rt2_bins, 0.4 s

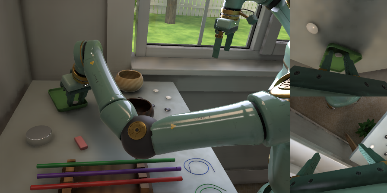R 449 -153 175, 0 0 -100, 0 100 0, 110. L 752 296 20, 43 -8 -90, 18 98 0, 31. Camera 177 749 437, 49 -73 -48, -80 -59 8

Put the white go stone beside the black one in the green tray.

0 128 128 128 128 128 128 0 127 128 137 128 129 129 172
